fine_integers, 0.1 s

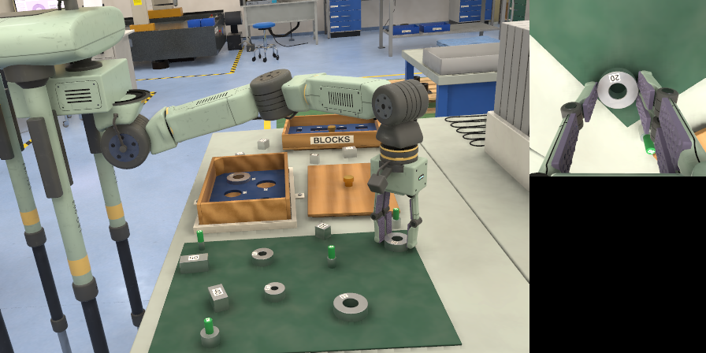R 788 -308 879, 0 0 -100, -76 65 0, 45. Base. Camera 604 -1160 1357, -5 92 -38, 100 3 -8
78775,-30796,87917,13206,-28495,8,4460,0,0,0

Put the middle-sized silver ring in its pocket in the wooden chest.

78686,-30725,88717,13190,-28490,15,3489,-5,0,0
